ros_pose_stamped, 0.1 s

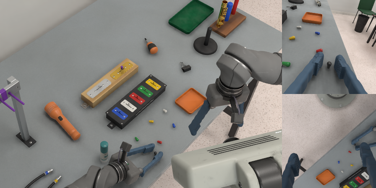R 400 -115 279, 0 0 -100, -12 99 0, 124. L 483 23 19, 52 -79 -32, -84 -55 0, 24. Camera -251 255 1252, 62 -14 -77, -14 -99 7
right_pose: {position: {x: 0.3996, y: -0.1148, z: 0.2793}, orientation: {x: 0.060, y: -0.998, z: 0.000, w: 0.000}}
right_gripper: {position: 0.1240}
left_pose: {position: {x: 0.4828, y: 0.0228, z: 0.0189}, orientation: {x: 0.714, y: -0.388, z: 0.513, w: 0.276}}
left_gripper: {position: 0.0236}

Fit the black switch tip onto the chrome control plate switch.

right_pose: {position: {x: 0.3995, y: -0.1148, z: 0.2793}, orientation: {x: 0.060, y: -0.998, z: 0.000, w: 0.000}}
left_pose: {position: {x: 0.4818, y: 0.0206, z: 0.0217}, orientation: {x: 0.733, y: -0.397, z: 0.487, w: 0.262}}
left_gripper: {position: 0.0238}
